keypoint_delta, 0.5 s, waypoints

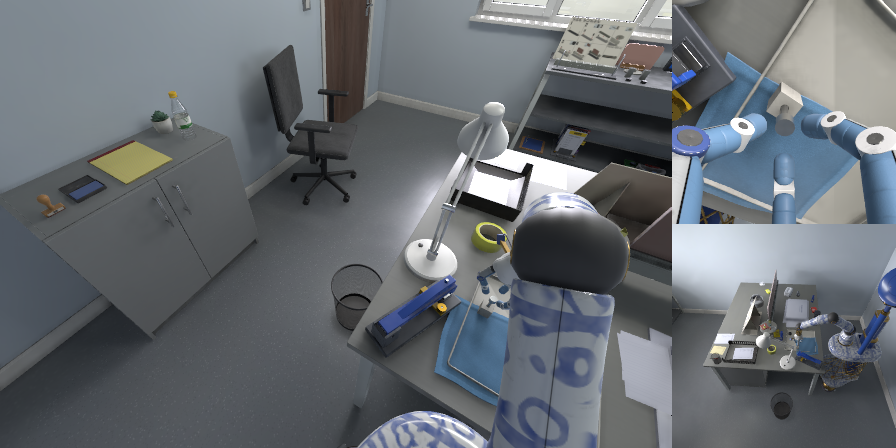R 419 661 388, 0 100 -1, 87 -1 -49, 32, tips 0 -24 147, 21 12 146, -21 12 147. Base. Head 31 46. Camera 764, 0 72 70, 100 0 0

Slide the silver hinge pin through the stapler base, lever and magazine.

R499523500501499500501499500t500501500i500500500m500500501 B500500500
